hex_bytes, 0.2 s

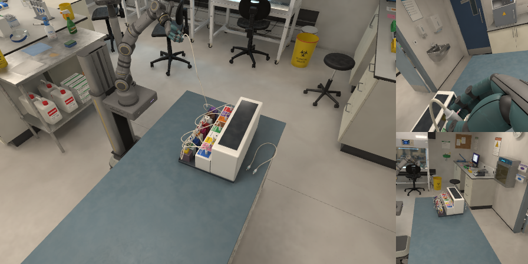R -87 552 1193, 85 47 -25, -36 17 -92, 8, tips 13 28 104, 20 49 105, 6 49 105. Base. Camera 1977, -1 72 69, 100 1 0

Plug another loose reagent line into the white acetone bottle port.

800800800800800800FFF800800800800800800800800800800800800
